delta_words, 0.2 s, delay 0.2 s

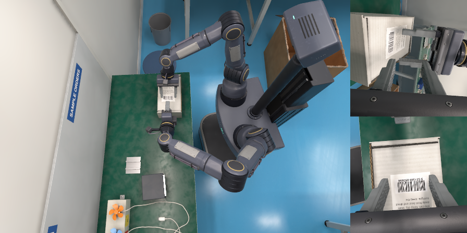R -85 1027 502, -3 90 -44, -100 -4 -1, 63. L -84 983 414, -1 38 93, 0 -93 38, 41. Base. Camera 1960, -5 94 34, 100 5 0

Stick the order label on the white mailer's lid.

R right 6 up 47 away 55 open 7 L right 6 up 19 near 20 tipaway 0 open 32 B500500500
